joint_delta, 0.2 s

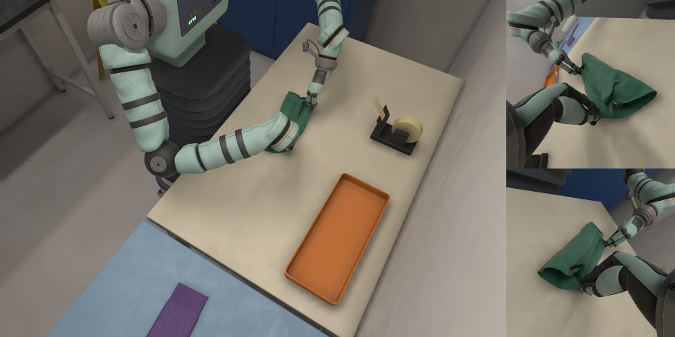R joints 33 30 -29 101 98 -98 -22, 422 -92 29, 6 0 -100, -9 100 -1, 0, tips 12 32 106, 18 41 105, 4 39 106. L joints 42 47 -51 110 87 -66 -6, 409 87 28, 5 0 -100, -16 99 0, 0, tips 13 -39 104, 18 -48 106, 4 -35 104. Torso joints 271. Base. Camera 659 -655 883, -28 44 -85, 85 53 -1

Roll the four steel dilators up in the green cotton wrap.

R487504504529481508499501t507545470i495471481m502484489 L493503503524470495518500t506460472i497531482m501511492 B500500500
